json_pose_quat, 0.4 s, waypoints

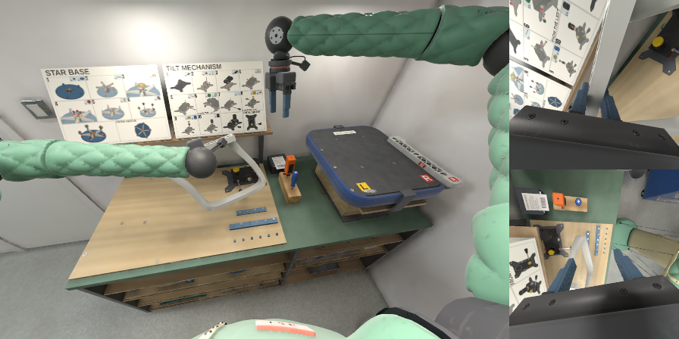R 711 -151 1270, -19 -5 -98, -92 -35 19, 70. L 704 153 1129, 88 23 -42, -36 -26 -90, 22. Base. Head -6 43. Camera 148 -8 1532, 72 -7 -69, -10 -100 0
{"right": {"position": [0.711, -0.151, 1.270], "rotation": [0.073, 0.818, -0.566, -0.065], "gripper": 0.070}, "left": {"position": [0.704, 0.153, 1.129], "rotation": [0.399, -0.705, 0.460, -0.362], "gripper": 0.022}, "base": [0.000, 0.000, 0.000], "head": [-0.100, 0.749]}

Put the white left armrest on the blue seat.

{"right": {"position": [0.714, -0.046, 1.297], "rotation": [0.080, 0.752, -0.650, -0.076]}, "left": {"position": [0.696, 0.054, 1.194], "rotation": [0.445, -0.609, 0.514, -0.409], "gripper": 0.000}}
